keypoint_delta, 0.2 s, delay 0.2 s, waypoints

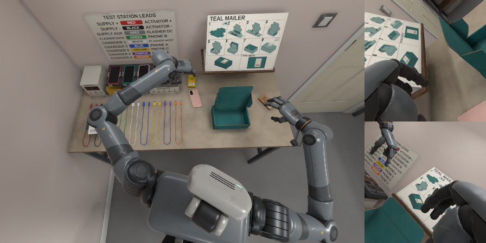R 409 765 391, -30 81 51, -44 -59 68, 67, tips 17 5 124, 27 88 125, 6 89 125, -16 88 121. L -12 764 614, -2 98 21, -94 5 -33, 60, tips 17 6 124, 28 -98 125, 6 -44 75, -13 -40 66. Base. Camera 1940, -3 91 41, 100 3 0

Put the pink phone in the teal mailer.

R500527500498498502502505497t500500500i500500500m500501500r500500500 L499528499498500500506499503t500500500i500500500m500500500r500500500 B500500500
